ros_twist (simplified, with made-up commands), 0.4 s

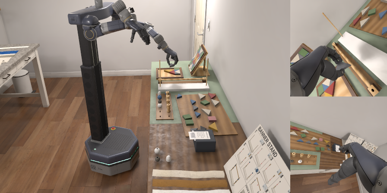R 545 -406 537, 3 0 -100, 100 -9 3, 96, tips 15 -12 123, 21 106 124, 4 106 125, -13 107 122, -28 104 102. L 560 195 175, 0 0 -100, -99 -12 0, 23, tips 16 -27 124, 24 -65 125, 6 -65 125, -10 -43 56, -22 -42 51. Base. Camera 1221 -1919 1009, -36 82 -46, 92 38 -4

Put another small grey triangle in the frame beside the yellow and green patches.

right_twist: {linear: {x: 0.000, y: 0.001, z: 0.000}, angular: {x: 0.00, y: 0.00, z: 0.00}}
right_gripper: {position: 0.096}
right_thumb: {thumb_x: 0.000, thumb_y: 0.000, thumb_z: 0.000}
right_index: {index_x: 0.000, index_y: 0.000, index_z: 0.000}
right_middle: {middle_x: 0.000, middle_y: 0.000, middle_z: 0.000}
right_ring: {ring_x: 0.000, ring_y: 0.000, ring_z: 0.000}
right_little: {little_x: 0.000, little_y: 0.000, little_z: 0.000}
left_twist: {linear: {x: 0.000, y: 0.001, z: 0.000}, angular: {x: 0.00, y: 0.00, z: 0.00}}
left_gripper: {position: 0.008}
left_thumb: {thumb_x: -0.003, thumb_y: 0.000, thumb_z: 0.000}
left_index: {index_x: -0.002, index_y: 0.001, index_z: -0.003}
left_middle: {middle_x: 0.000, middle_y: 0.000, middle_z: 0.000}
left_ring: {ring_x: 0.000, ring_y: 0.000, ring_z: 0.000}
left_little: {little_x: 0.000, little_y: 0.000, little_z: 0.000}
cmd_vel: {linear: {x: -0.134, y: 0.290}, angular: {z: -0.396}}
